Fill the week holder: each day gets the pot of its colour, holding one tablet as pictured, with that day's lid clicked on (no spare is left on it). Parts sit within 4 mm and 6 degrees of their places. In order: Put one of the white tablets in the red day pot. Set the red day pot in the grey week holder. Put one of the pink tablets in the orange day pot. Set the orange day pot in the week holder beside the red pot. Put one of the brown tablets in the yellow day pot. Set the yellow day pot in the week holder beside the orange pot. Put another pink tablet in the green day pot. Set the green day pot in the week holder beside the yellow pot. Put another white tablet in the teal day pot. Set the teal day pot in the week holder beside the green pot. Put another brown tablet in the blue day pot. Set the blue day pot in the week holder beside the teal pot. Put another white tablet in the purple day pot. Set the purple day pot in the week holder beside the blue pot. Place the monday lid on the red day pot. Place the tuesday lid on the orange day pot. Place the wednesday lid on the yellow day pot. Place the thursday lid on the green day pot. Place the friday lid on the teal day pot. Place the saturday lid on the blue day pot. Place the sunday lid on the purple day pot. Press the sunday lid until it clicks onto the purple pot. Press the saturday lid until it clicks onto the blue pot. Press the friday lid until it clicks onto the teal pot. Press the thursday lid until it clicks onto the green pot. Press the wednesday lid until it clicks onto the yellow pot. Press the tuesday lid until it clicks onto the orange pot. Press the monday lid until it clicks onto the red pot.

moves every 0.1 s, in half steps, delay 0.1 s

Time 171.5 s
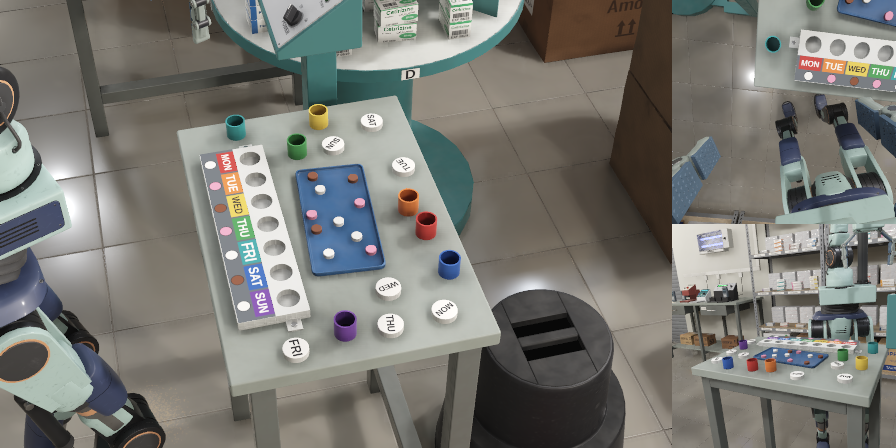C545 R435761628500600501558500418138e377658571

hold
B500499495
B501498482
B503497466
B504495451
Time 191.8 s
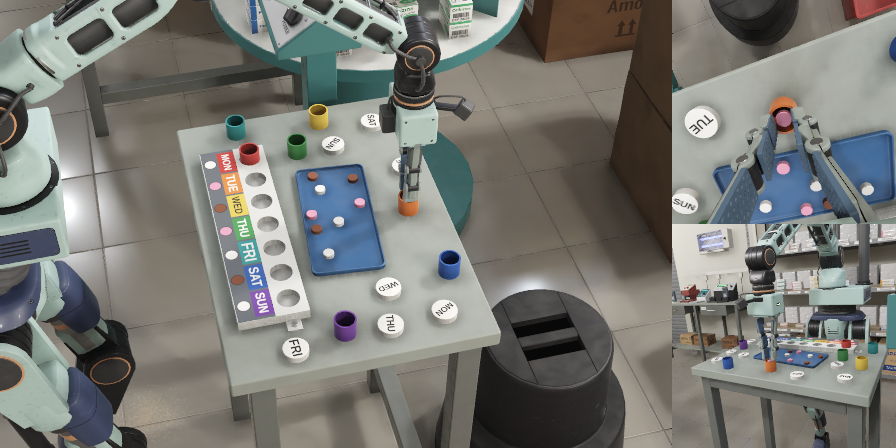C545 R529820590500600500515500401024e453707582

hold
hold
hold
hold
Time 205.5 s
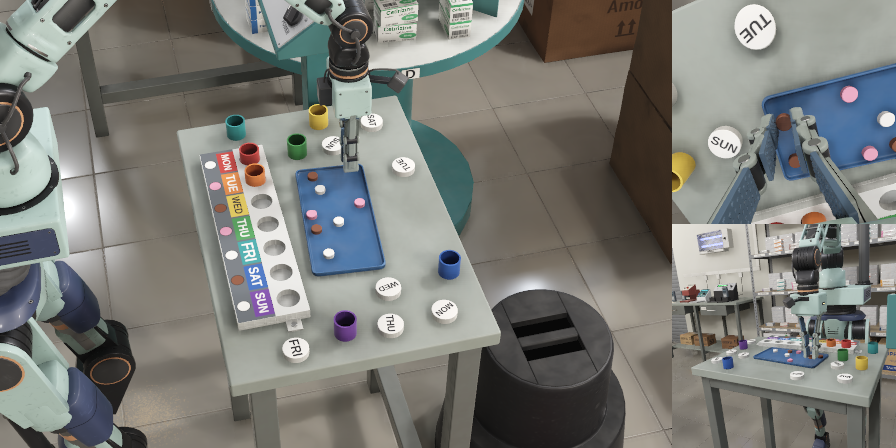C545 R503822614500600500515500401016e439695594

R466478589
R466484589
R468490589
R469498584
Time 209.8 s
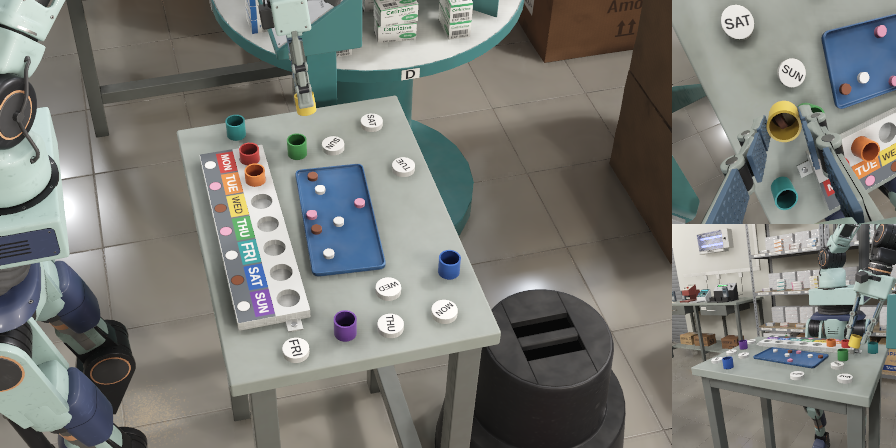C545 R483810641514595471513470406034e414695619

R475502477473500489500
R477502478473500487500e455528540
R477504478473500487500e455532540
R477504478478500490500
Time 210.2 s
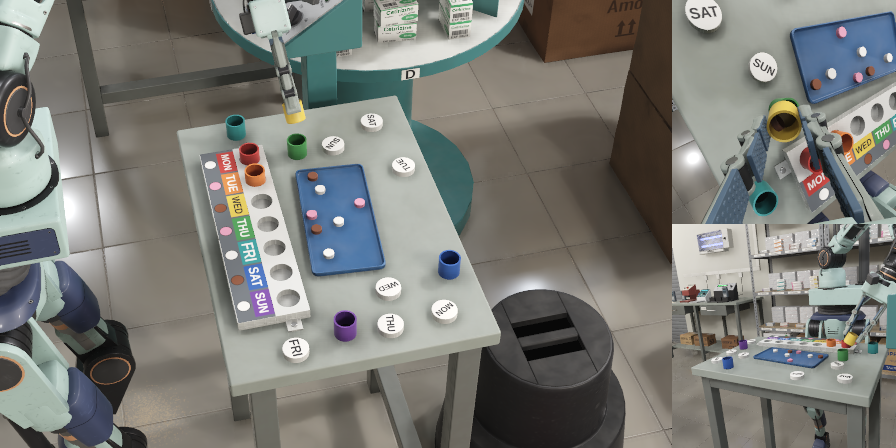C545 R478811636522586453509450414034e404699627

R477500470500500500500
R480498463525500511500
R483494459536502517500
R484496461537502519500
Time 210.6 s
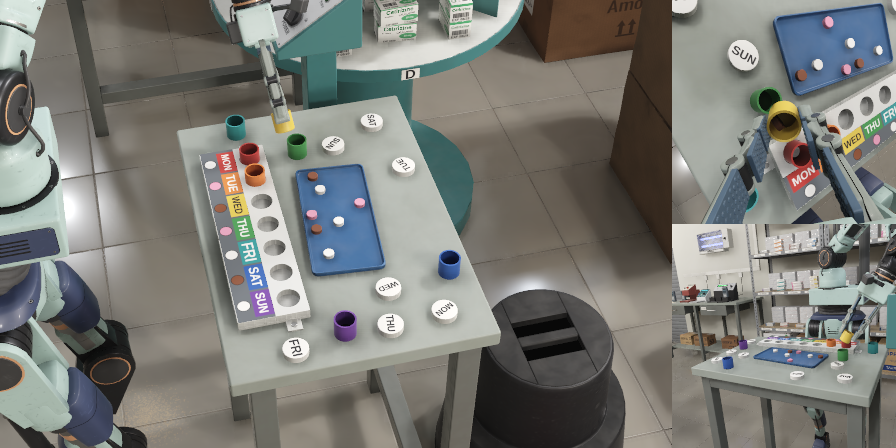C545 R473811629521588458510455411034e400695626

R486498464537500519500
R489500466537500519500
R493500467537500519500
R493500469536500517500
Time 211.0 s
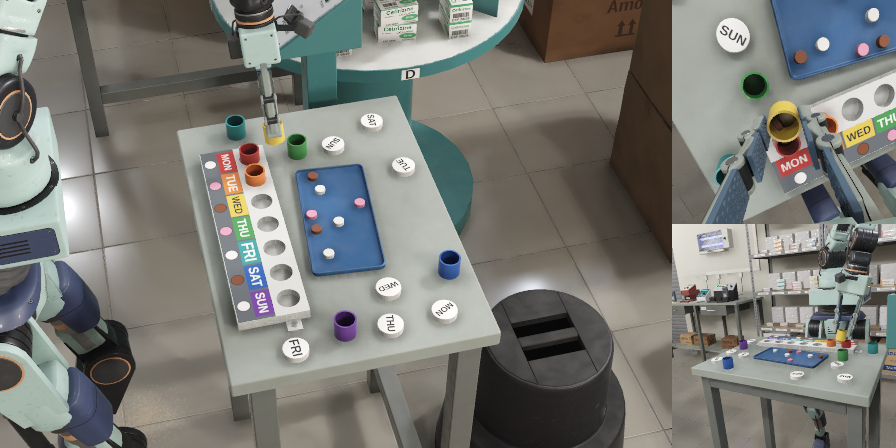C545 R470811621508598483514482403034e408680608

R493500469536500517500
R493500469536500517500
R495502468536500517500
R495502468537500519500
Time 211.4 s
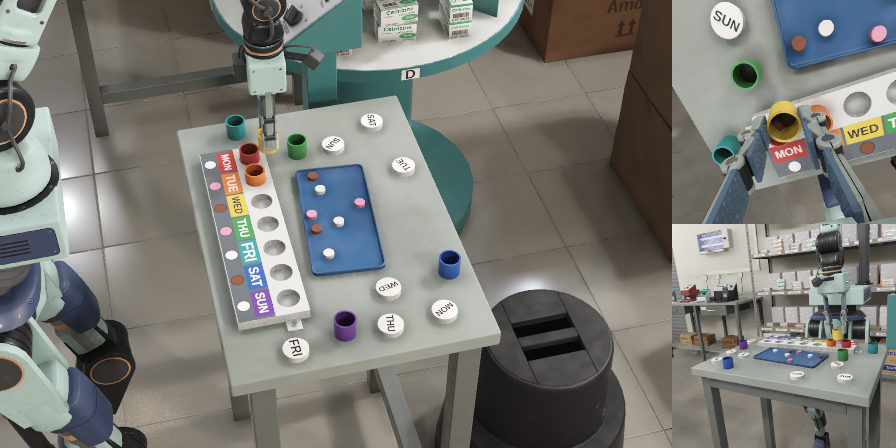C545 R469810615496599510515510402034e418674589

R496504470537500519500
R499504474532500516500
R510500488509500504500
R522498506482500492500
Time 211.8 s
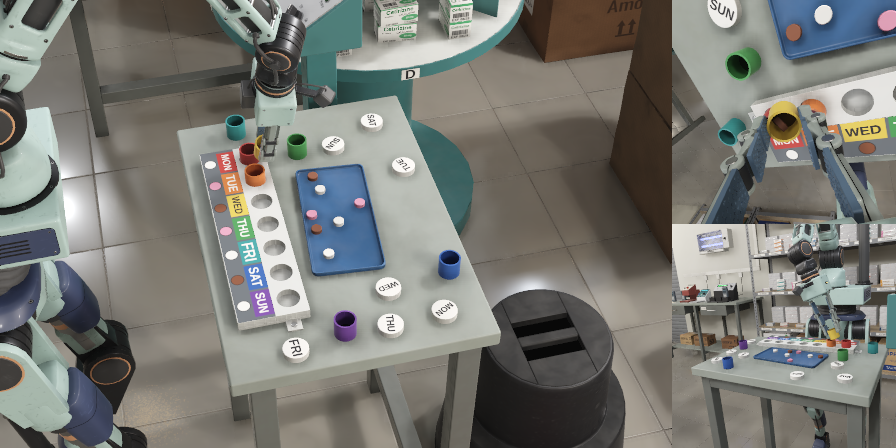C545 R469811608485593533512535407034e428675572

R529498520466498485500
R532498526464498483500
R527496521466500483500
R513496516470500484500
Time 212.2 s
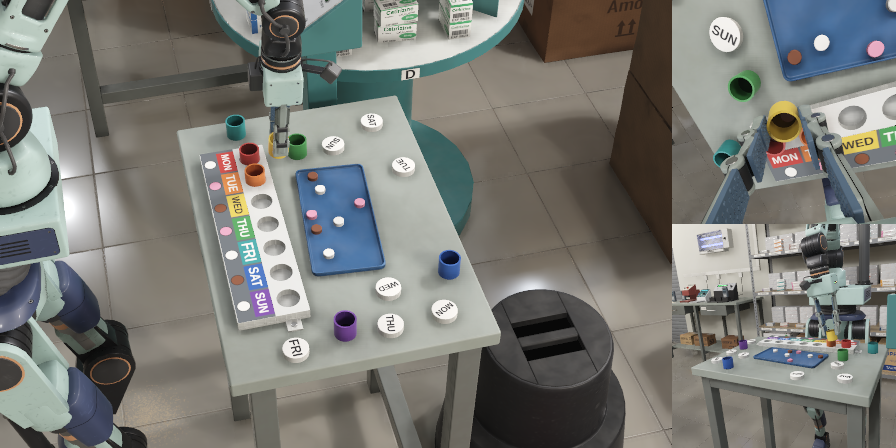C545 R475810613494599511515512402034e424676583

R504498507481500490500
hold
R502500500
hold
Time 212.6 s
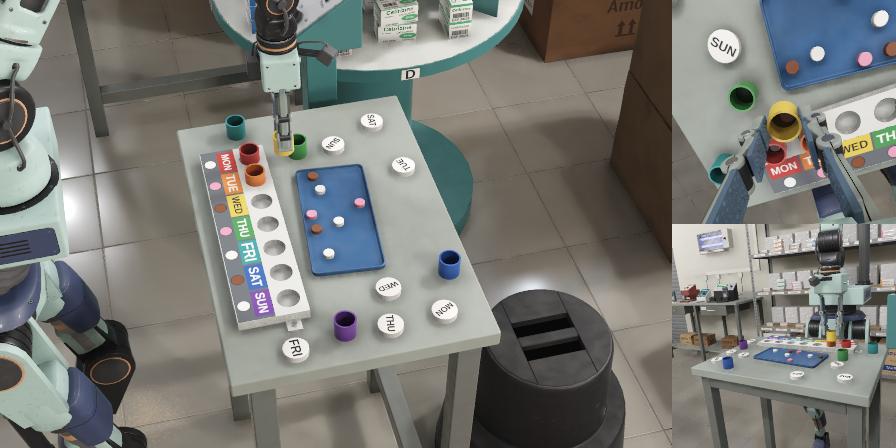C545 R476810614500600500515500401034e419676592

R498500500498500498500
R493500497488500490500
R491500494476500483500
R483498487471500478500
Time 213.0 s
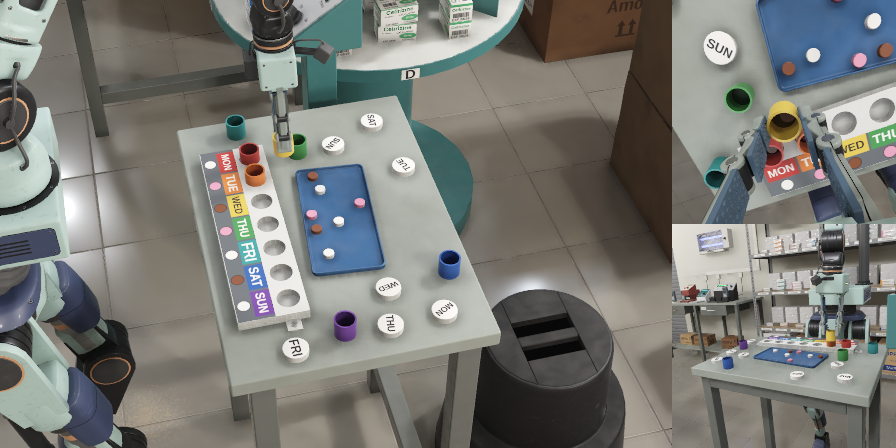C545 R475810613505600495515494401034e417676594

R479500476471500478500
R477502468471500478500
R476502464475500481500
R479500459495500495500
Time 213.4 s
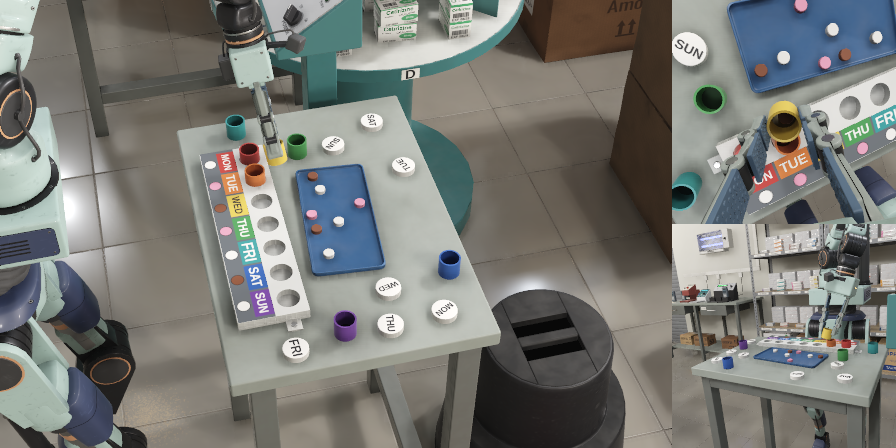C545 R471811608521594474512471405034e404677606

R484498452515500513500
R489502447522502526500
R490508453521502530500
R493520465519502531500
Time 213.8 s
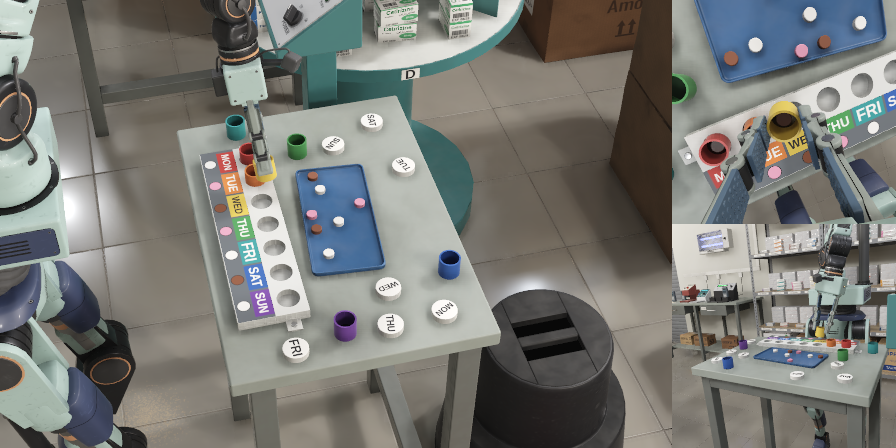C545 R467811598511598482514480403034e406673598

R496530472516502529500
R500534480516502529500
R504528489516502527500
R503516495512502518500
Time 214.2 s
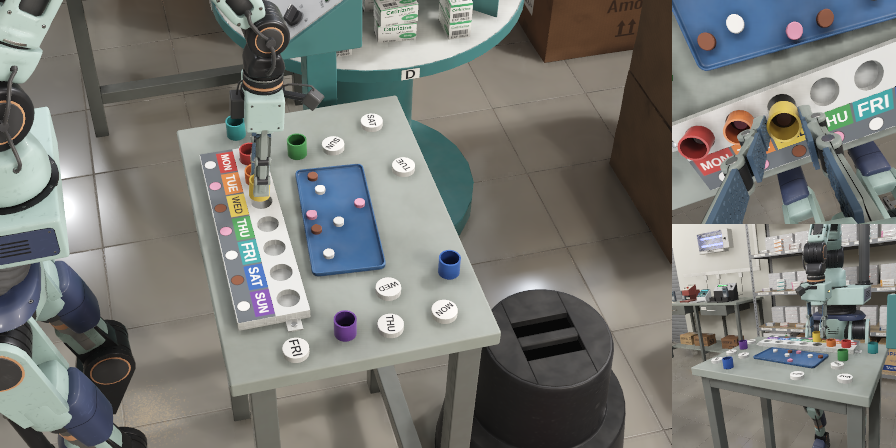C545 R467817592489599494515496401034e422676587

hold
hold
hold
R502504502
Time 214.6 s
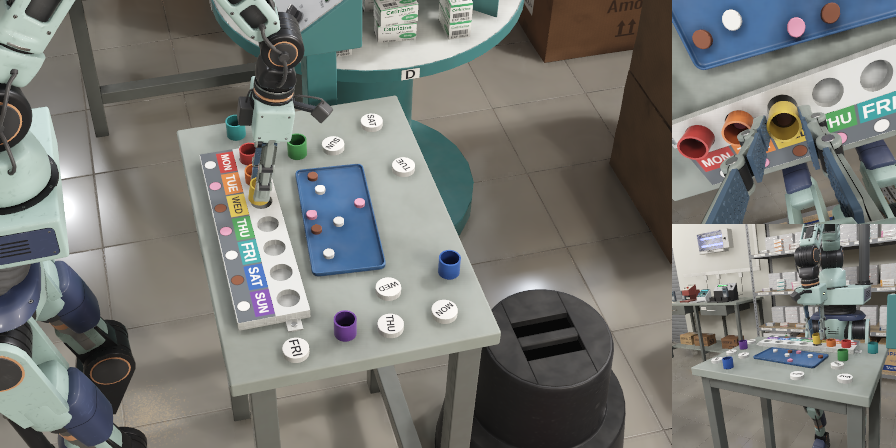C545 R467818592484599498515500401034e427678584

R503508504
R503508504
R502506502
R504504499
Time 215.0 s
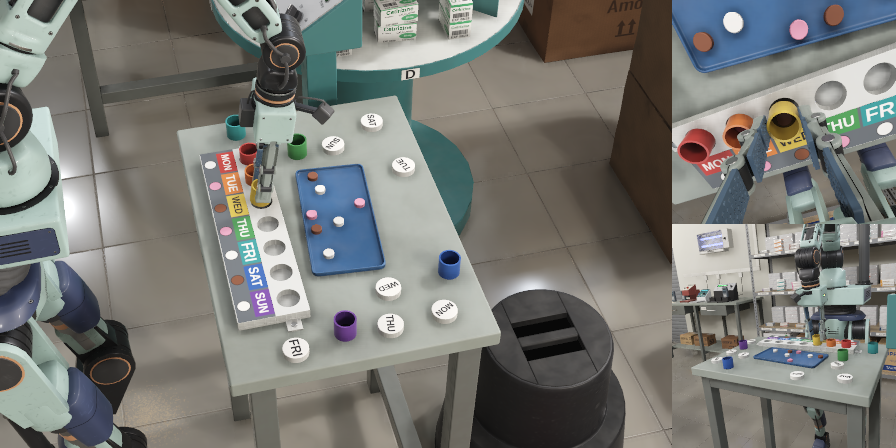C545 R468819593484599498514500401034e428679584

R504504499500500498500
R500506500500500490500
R494508499503500483500
R492508500504500479500
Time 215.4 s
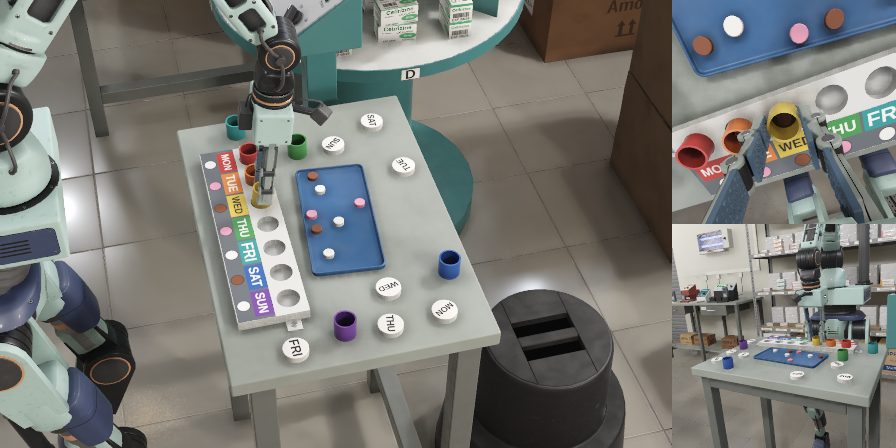C545 R468821593489599498514499401034e428679585

R492510500502500481500
R494508499499498488500
hold
hold
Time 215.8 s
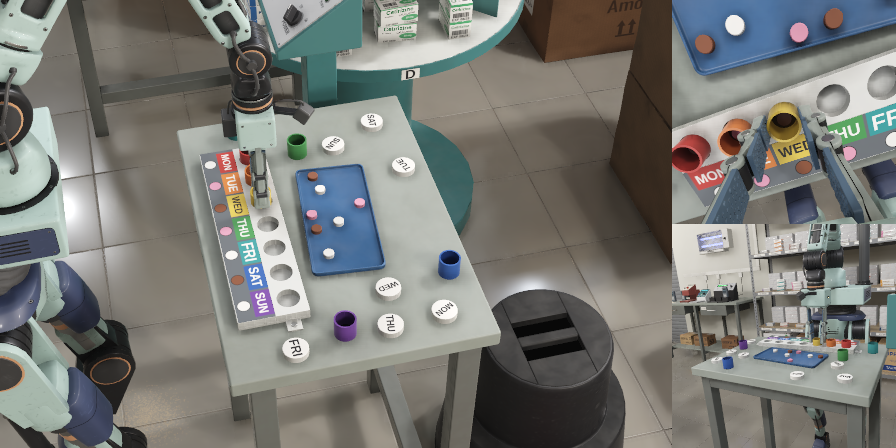C545 R467822592501600499515499401034e424676584

hold
R502500500500500500510
R500500500500500500508
R500500500
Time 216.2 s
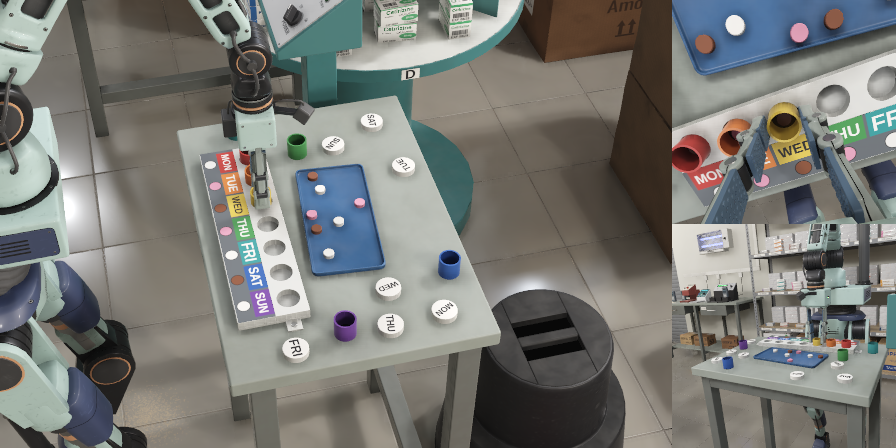C545 R467822592501600499515499401040e424676584

hold
hold
hold
R500482500
R506466501
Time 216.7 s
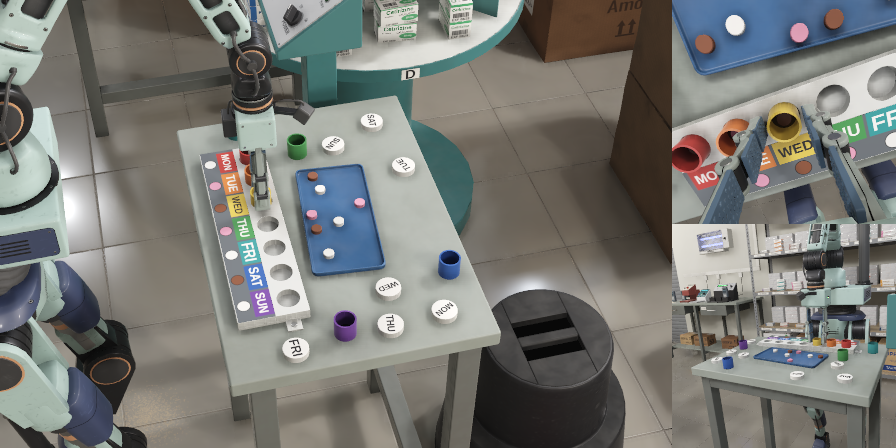C545 R467822592500600499515499401042e424676584

R531466500
R559476500502502502486
R584490499
R596500498500500500500e545536511
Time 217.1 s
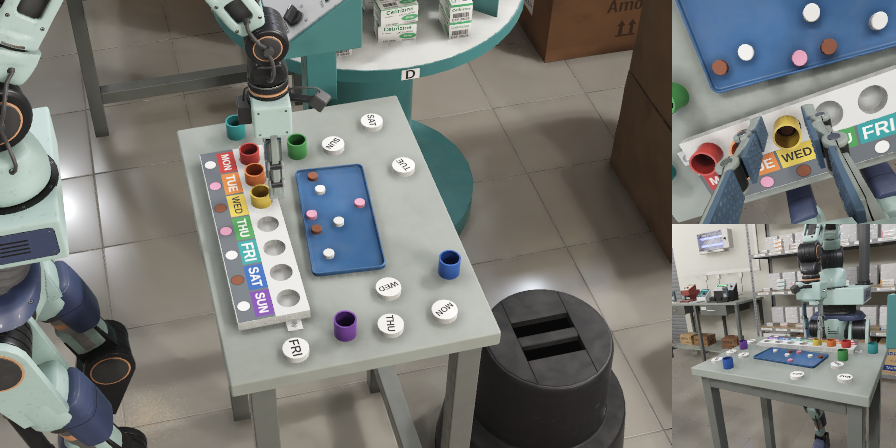C545 R475816592500600500514500401038e423674583

R600508499
R598512502
R594518501
R584524501
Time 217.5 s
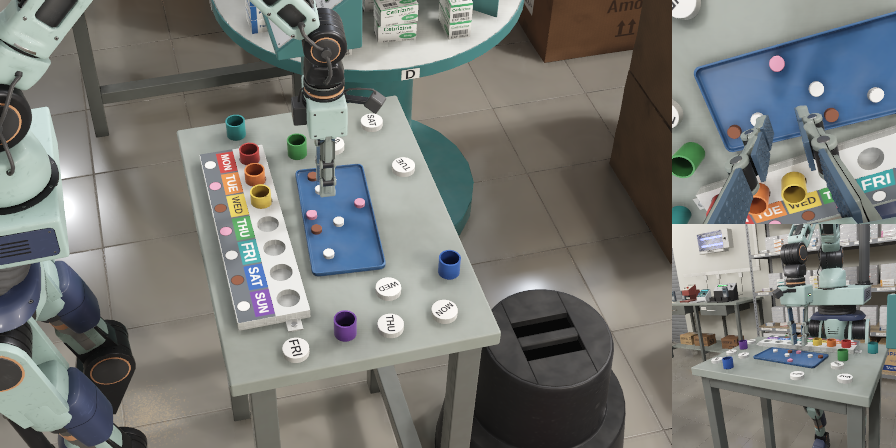C545 R497817592499600500515500401028e434684584

R562526501
R535524501502500500500
R514514499
hold
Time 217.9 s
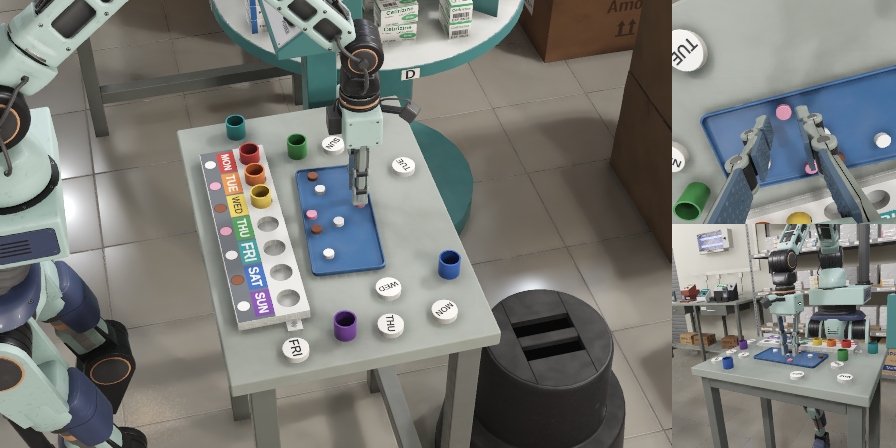C545 R508823593499600500514501401028e443694585

hold
R498500500500500498500
R500500500
R500500500
